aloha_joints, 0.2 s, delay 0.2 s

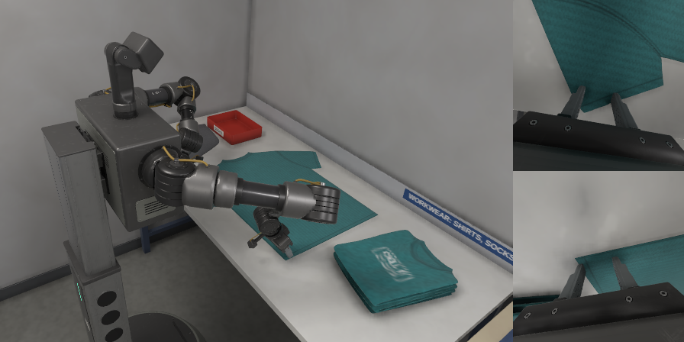R joints 84 40 -125 121 -47 -50 -20, 473 -268 17, 47 0 -88, 0 100 0, 50. L joints 85 21 -129 133 -66 -45 19, 362 206 16, 26 0 -97, 0 -100 0, 48. Torso joints 783. Base. Camera -307 -1071 1046, 52 67 -53, 81 -59 6
[1.483, 0.375, -2.255, 2.327, -1.154, -0.784, 0.325, 0.44, 1.466, 0.694, -2.183, 2.112, -0.827, -0.873, -0.349, 0.45, 0.783, 0.000, 0.000, 0.000]

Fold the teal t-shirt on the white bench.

[1.480, 0.382, -2.252, 2.319, -1.146, -0.777, 0.306, 0.38, 1.464, 0.686, -2.182, 2.111, -0.832, -0.874, -0.340, 0.38, 0.783, 0.000, 0.000, 0.000]
